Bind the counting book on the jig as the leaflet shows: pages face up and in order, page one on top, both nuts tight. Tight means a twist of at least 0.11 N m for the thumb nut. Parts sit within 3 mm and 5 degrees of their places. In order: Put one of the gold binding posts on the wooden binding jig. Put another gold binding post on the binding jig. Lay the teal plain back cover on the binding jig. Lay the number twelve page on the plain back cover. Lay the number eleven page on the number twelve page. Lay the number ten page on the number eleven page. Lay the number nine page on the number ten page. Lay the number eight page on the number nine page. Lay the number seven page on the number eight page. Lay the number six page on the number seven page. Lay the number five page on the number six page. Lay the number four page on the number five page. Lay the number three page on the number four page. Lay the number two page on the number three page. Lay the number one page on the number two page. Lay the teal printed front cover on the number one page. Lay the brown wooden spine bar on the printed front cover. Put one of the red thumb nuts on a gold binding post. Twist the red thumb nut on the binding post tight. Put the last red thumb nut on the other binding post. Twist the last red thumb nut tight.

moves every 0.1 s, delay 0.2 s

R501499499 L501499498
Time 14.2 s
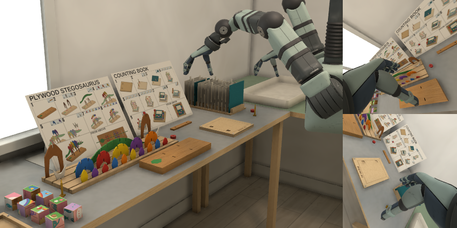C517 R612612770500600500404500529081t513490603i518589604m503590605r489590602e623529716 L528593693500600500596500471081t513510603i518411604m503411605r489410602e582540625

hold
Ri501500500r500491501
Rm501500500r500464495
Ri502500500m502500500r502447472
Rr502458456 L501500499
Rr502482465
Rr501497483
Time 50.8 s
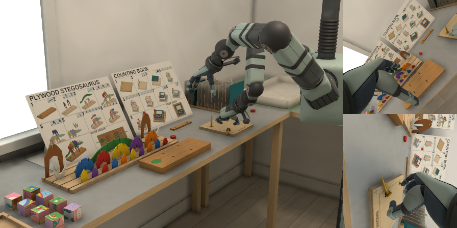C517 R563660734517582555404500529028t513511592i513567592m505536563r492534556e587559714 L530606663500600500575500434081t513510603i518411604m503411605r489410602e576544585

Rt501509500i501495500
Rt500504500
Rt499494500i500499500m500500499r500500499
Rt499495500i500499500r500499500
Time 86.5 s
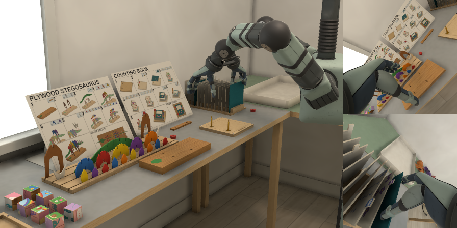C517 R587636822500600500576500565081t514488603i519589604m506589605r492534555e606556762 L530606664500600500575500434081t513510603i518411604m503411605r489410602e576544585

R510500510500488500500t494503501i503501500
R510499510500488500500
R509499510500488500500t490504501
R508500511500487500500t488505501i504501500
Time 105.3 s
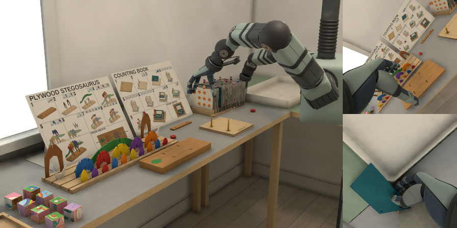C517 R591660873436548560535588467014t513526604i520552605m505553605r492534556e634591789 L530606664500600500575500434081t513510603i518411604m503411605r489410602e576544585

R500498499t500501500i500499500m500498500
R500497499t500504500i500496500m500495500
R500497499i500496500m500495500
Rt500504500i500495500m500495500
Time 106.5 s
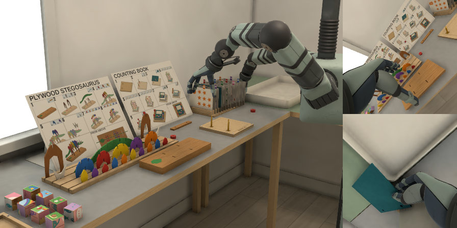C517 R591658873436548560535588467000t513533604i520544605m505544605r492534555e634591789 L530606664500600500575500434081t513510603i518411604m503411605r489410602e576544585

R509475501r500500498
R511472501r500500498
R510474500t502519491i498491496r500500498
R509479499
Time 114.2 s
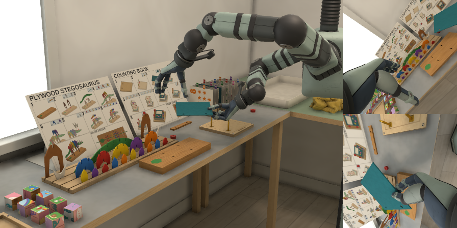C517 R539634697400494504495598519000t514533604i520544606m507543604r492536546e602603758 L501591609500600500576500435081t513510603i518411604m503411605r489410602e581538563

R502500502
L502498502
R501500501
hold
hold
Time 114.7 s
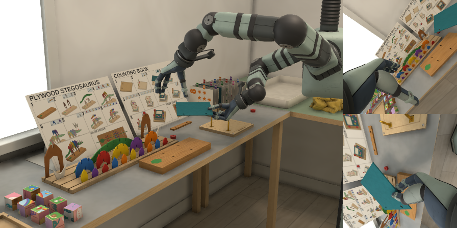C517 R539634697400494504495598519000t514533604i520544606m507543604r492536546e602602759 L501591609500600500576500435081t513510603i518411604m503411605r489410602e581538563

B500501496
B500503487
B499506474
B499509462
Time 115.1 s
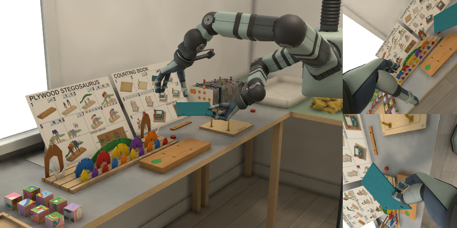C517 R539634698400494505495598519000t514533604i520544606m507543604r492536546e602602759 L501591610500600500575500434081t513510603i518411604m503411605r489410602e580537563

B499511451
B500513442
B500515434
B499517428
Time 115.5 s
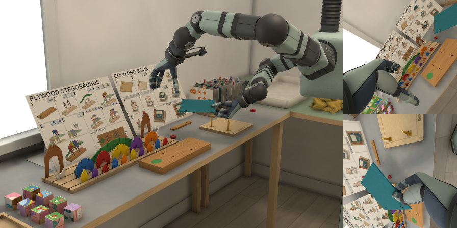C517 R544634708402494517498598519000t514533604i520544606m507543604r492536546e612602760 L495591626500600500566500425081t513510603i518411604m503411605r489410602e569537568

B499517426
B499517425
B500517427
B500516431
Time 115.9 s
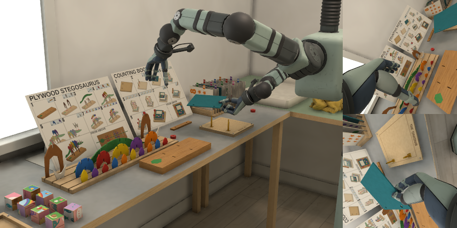C517 R555634725408494539502598519000t514533604i520544606m507543604r492536546e632602760 L489591655500600500548500412081t513510603i518411604m503411605r489410602e549537582

B499515436
B499513445
B499510456
B500507467
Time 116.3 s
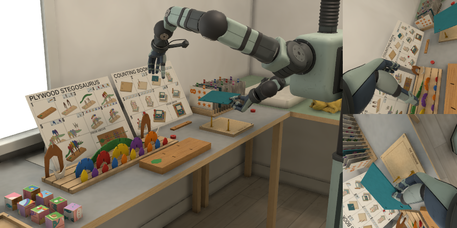C517 R568635737418494557506598518000t514533604i520544606m507543604r492536546e652602756 L489591683500600500529500404081t513510603i518411604m503411605r489410602e532537599

B500504479
hold
hold
hold
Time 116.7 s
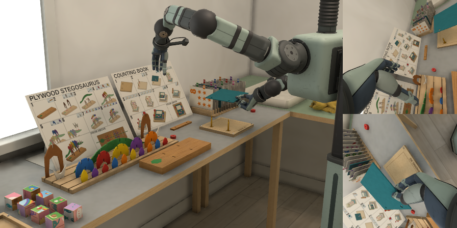C517 R575634742423494564507598518000t514533604i520544606m507543604r492536546e661602753 L491591695500600500520500402081t513510603i518411604m503411605r489410602e526537609

hold
hold
hold
hold
hold
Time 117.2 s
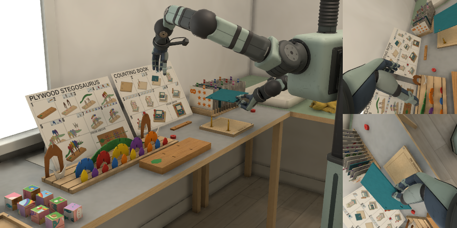C517 R574634742423494564507598518000t514533604i520544606m507543604r492536546e661602753 L491591694500600500521500402081t513510603i518411604m503411605r489410602e526537609

hold
R502511500501500500500e491490503
R502523500502501499500e483485503
R502528501503501499500e481488500
R503531501502501499500e481494497
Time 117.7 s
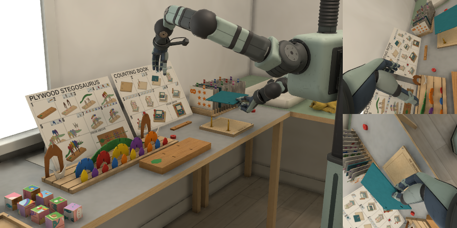C517 R575637742423494564508598518000t514533604i520544606m507543604r492536546e660601753 L491591694500600500521500402081t513510603i518411604m503411605r489410602e526538609

R503528502502501500500e484497494
R503522502502501500500e488500495
R502512501e495502497
R502504500e500503498
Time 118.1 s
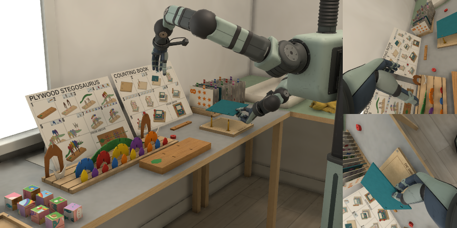C517 R575649743424492565509597522000t514533604i520544606m507543604r492536546e651596752 L491591694500600500521500402081t513510603i518411604m503411605r489410602e526538609

Re501502499
hold
hold
R501502499
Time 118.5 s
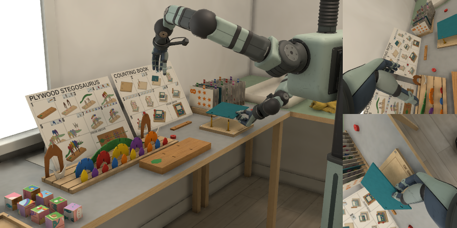C517 R575652743424492565509597523000t514533604i520544606m507543604r492536546e649597751 L491591694500600500521500402081t513510603i518411604m503411605r489410602e526537609

R501505500500501499500
R501505500
R502503500500500500500
R501503499
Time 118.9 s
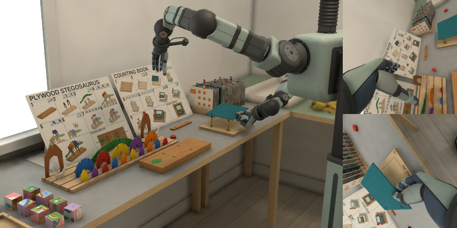C517 R575654743425493566510597522000t514533604i520544606m507543604r492536546e649598751 L491591694500600500521500402081t513510603i518411604m503411605r489410602e526537609

R501504500
R502505500
R502506500
R501508500501500500500
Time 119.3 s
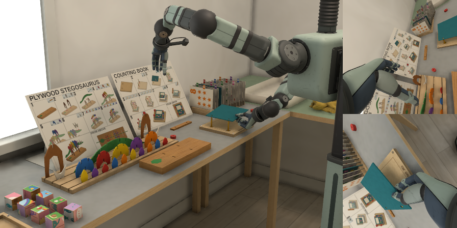C517 R575656743425493565510597522000t514533604i520544606m507543604r492536546e649598750 L491591694500600500521500402081t513510603i518411604m503411605r489410602e526537609

R501509499501500499500
R501505499i498491496m497492497
hold
Rm498493497
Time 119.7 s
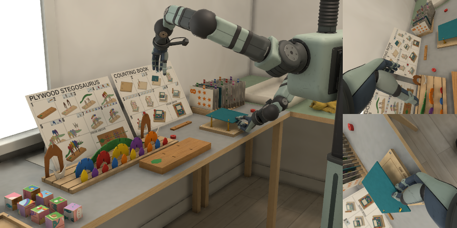C517 R575659743425493565511597523000t514533604i520545606m507542604r492536546e647599749 L491591694500600500521500402081t513510603i518411604m503411605r489410602e526537609

Rm500495497
hold
R501500500499500496500
R501500500497500493500
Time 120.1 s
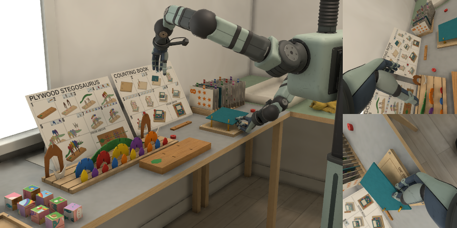C517 R575659743425493565511597523000t514533604i521544605m504543605r492536546e647599749 L491591694500600500521500402081t513510603i518411604m503411605r489410602e526537609

R501500500496501492500
R501499500497501492500
R502499501
R501499501500500499500
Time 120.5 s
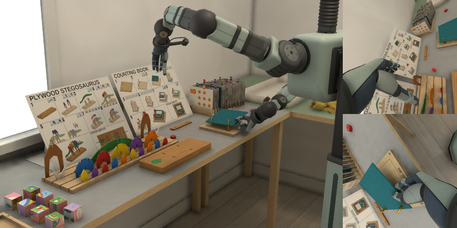C517 R575660743425504566521596518000t514533604i521544605m505544605r492536546e654606748 L491591694500600500521500402081t513510603i518411604m503411605r489410602e526537609

hold
R501500499
hold
hold
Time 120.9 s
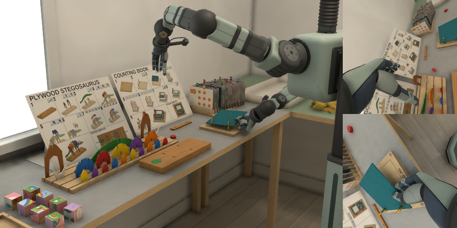C517 R575660743425507566524595518000t514533604i521544605m505544605r492536546e657610747 L491591694500600500521500402081t513510603i518411604m503411605r489410602e526537609

R500499499495502495500t500515494i498493497m500495498
R499499499491504490500t500505498i499498499m500498499
R503502501490505487500t500499500i500501500m500501500
R503501502490505487500
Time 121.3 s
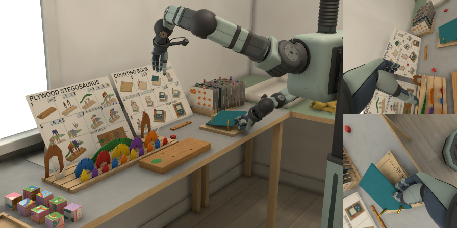C517 R575661743427514567530595512000t513533604i521544605m505544605r492536546e659614745 L491591695500600500521500402081t513510603i518411604m503411605r489410602e526537609

R503501501490505488500m500501500
R503500501491505489500t500500499i500500499m500502500
R503499500492505490500t500499499i500502499m500503500
R504499499493504491500t500499499
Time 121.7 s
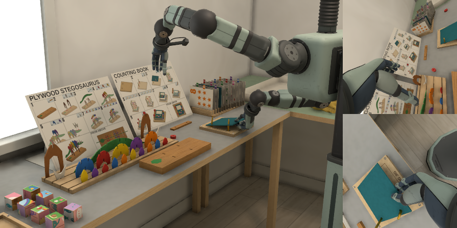C517 R576662743437538568548588495003t514531604i521547606m505545605r492536546e663630728 L491591694500600500521500402081t513510603i518411604m503411605r489410602e526537609

R505500498495503494500t500499500e491506483
R507500497497502497500
R511500496t500501500
R514498496500500499500
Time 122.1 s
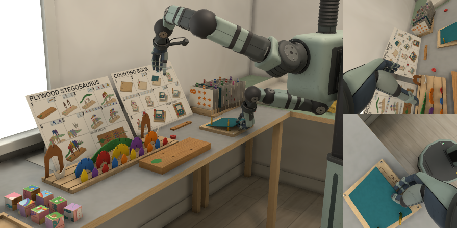C517 R577663742446551566557581484006t513529604i521549605m505547605r492536546e658634718 L491591694500600500521500402081t513510603i518411604m503411605r489410602e526537610

R515493500502498499500t500501500i500501500m500501500r500499502
R513488507504496498500i499501501r500499504
R508488520507492496500t499500501m500501500r500498506
R502488531510489494500i499500500m500501500r500499505
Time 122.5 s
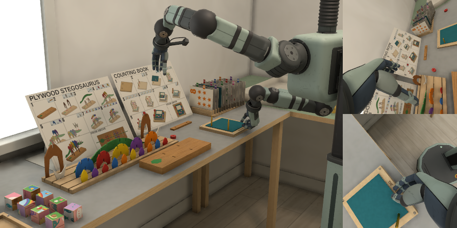C517 R583661742445552566559580486006t514530604i521549605m505548605r492535548e662635717 L491591694500600500521500402081t513510603i518411604m503411605r489410602e526537610

R500489537512489493500t499499500r500499504
R500489537512489492500r500500503
R502489537512489492500
R502489538512489492500
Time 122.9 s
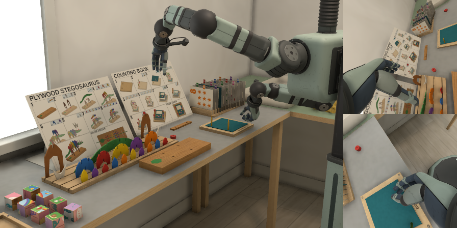C517 R583656755440547565567574508007t513530604i520549605m505549605r492533554e664632724 L491591695500600500521500402081t513510603i518411604m503411605r489410602e526537610

R503488539512490491500
R503488539511490490500
R503488539511490490500
R503489539512490490500
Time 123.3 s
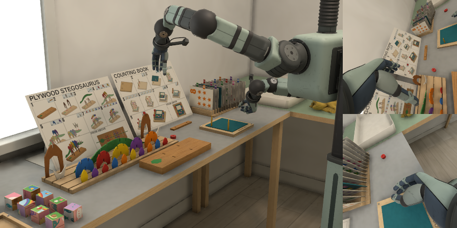C517 R584651772436545563573560531008t512529604i520549605m505549605r492534555e666625736 L491591694500600500521500402081t513510603i518411604m503411605r489410602e526537609

R504489540512490490500
R505489541511490490500
R505489541510491490500
R505489541510491490500
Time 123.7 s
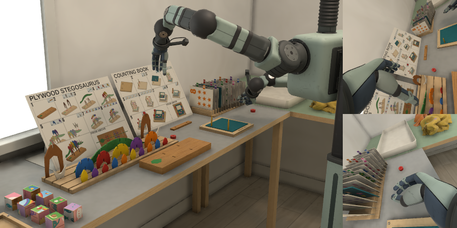C517 R585646790434544561575541551008t512529604i520549605m505549605r492534555e668613747 L491591694500600500521500402081t513510603i518411604m503411605r489410602e526538609

R506490542510490489500
R507490543510490489500
R508490544509490489500
R508491542508490489500
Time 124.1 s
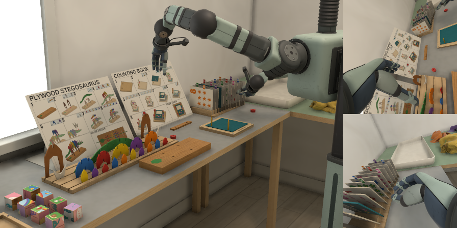C517 R588642809433546558572520567008t512529604i520549605m505549605r492534555e668598756 L491591694500600500521500402081t513510603i518411604m503411605r489410602e526538609

R507493534506492491500
R506495524504494493500
R504497512
hold
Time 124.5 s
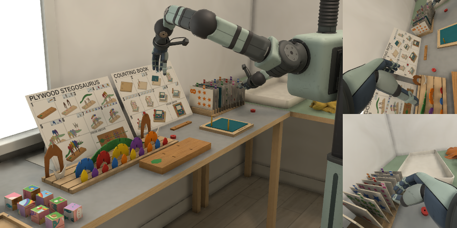C517 R591639826433550555564502577008t512529604i520549605m505549605r492534555e668586760 L491591695500600500521500402081t513510603i518411604m503411605r489410602e526538609

hold
hold
R497502501501500500500
R493504504
R492504504501501500500
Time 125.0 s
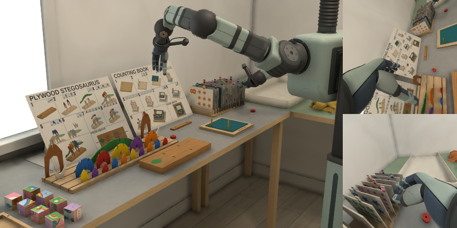C517 R591638828433551554563500578008t512529604i520549605m505549605r492534555e667585760 L491591694500600500521500402081t513510603i518411604m503411605r489410602e526538609

R493503503
R494501503
R494500504
R494499504
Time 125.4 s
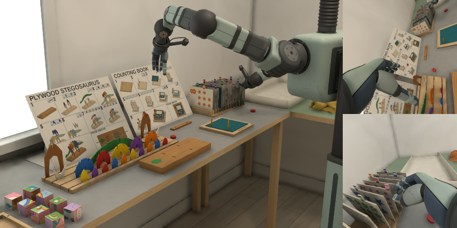C517 R588640830434550555563498577008t512529604i520549605m505549605r492534555e662587759 L491591695500600500521500402081t513510603i518411604m503411605r489410602e526538609

R495499505
R495499504
R496500503
R498500502
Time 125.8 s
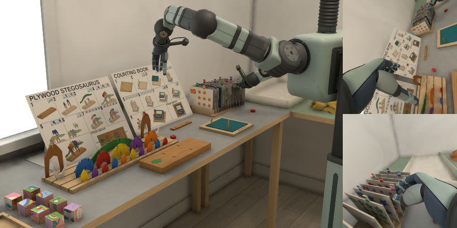C517 R585640832434550555563498577007t512529604i520549605m505549605r492534555e658587758 L491591694500600500521500402081t513510603i518411604m503411605r489410602e526538609

Rm501502501
Rm501503501
R502499501
Ri500499500m500501501
Rt500504500i500495500m500497501
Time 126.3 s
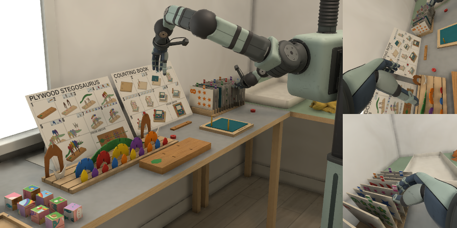C517 R583640833434550555564499577006t512529604i520549605m505547604r492534555e656588757 L491591694500600500521500402081t513510603i518411604m503411605r489410602e526538609

hold
Ri500495500m500496500
Rt501500500i500498500m500499500
R502499500t501506498i499497499m499497498r500500499
Rt501513495i498495497m499494496r500500497
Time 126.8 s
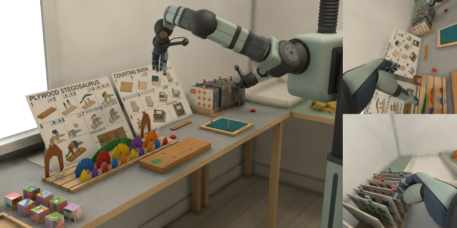C517 R583640833434550556564498577001t512532604i520545605m505545606r492534555e656588757 L491591695500600500521500402081t513510603i518411604m503411605r489410602e526538609

Rt502516494i498494497m499493496
Rt502515494r500500498
R502495500t502515494r500500498
R502489500m500493496r500500498
